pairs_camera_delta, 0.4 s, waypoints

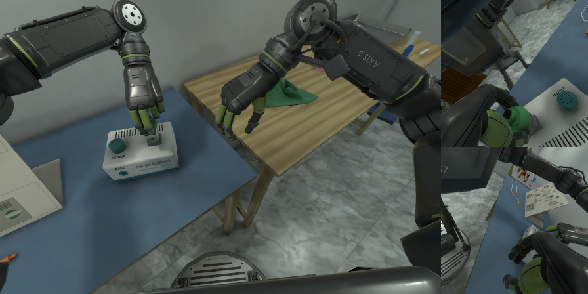R 44 -36 403, -2 65 76, -94 25 -24, 26, tips 15 26 124, 23 67 125, 6 67 125, -10 40 66, -21 39 60. L -188 -63 473, 0 62 79, -23 -76 60, 39, tips 23 -20 124, 22 -76 125, 5 -73 124, -10 -43 56, -22 -42 51. Base. Camera 491, 0 -62 -78

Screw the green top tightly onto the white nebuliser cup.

R: position x=+0 y=+0 z=+0 rotation rx=+0.2 ry=+0.1 rz=-0.1 grip=+1 thumb thumb_x=+0 thumb_y=-1 thumb_z=+0 index index_x=+0 index_y=+1 index_z=+0 middle middle_x=+0 middle_y=+0 middle_z=+0 ring ring_x=+0 ring_y=+0 ring_z=+0 little little_x=+0 little_y=+0 little_z=+0 | L: position x=-1 y=+1 z=-1 rotation rx=-0.1 ry=+0.5 rz=+0.9 grip=+7 thumb thumb_x=+1 thumb_y=+5 thumb_z=+0 index index_x=+0 index_y=-4 index_z=+0 middle middle_x=+0 middle_y=-4 middle_z=+0 ring ring_x=+0 ring_y=+0 ring_z=+0 little little_x=+1 little_y=+1 little_z=+1 | base forward=+0 left=+0 turn_left=+0.0
